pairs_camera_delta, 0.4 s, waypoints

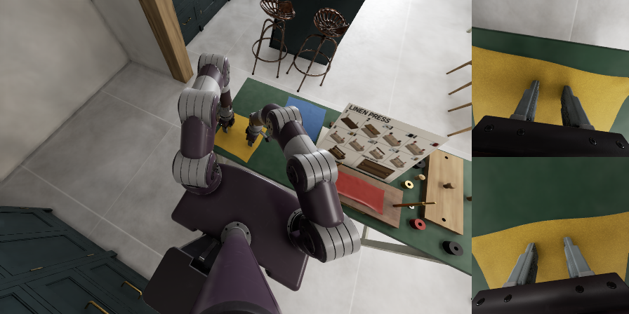R 99 -95 939, 0 37 93, -50 81 -32, 44. L -52 -178 970, 0 36 93, 49 -81 31, 38. Base. Camera 855, 0 -36 -93

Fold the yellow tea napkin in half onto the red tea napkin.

R: position x=+0 y=+3 z=+4 rotation rx=+0.1 ry=+0.0 rz=-0.2 grip=-14 | L: position x=-1 y=+3 z=+4 grip=-7 | base forward=+0 left=+0 turn_left=+0.0
